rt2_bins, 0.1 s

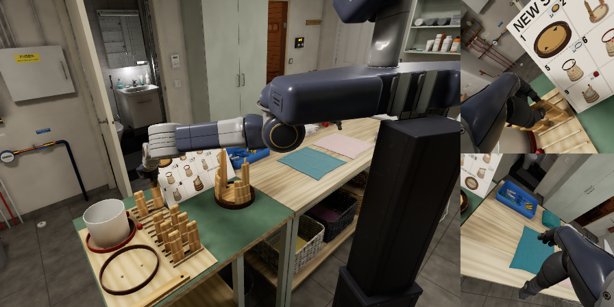R 501 -198 1232, 0 0 -100, 95 30 0, 96, tips 15 -12 123, 21 106 124, 4 106 125, -13 107 122, -28 104 102. L 523 614 1037, 1 0 -100, -89 -45 -1, 1, tips 15 -35 124, 17 -57 126, 7 -44 63, -10 -42 57, -22 -41 51. Base. Camera -480 456 1645, 88 -17 -45, -21 -98 -4

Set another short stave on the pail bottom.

0 128 128 128 128 128 128 0 128 128 128 128 128 128 128 128 128 128 128 128 128 128 128 131 113 137 129 126 117 255 129 127 128 128 128 128 128 128 128 128 127 127 128 128 128 128 128 128
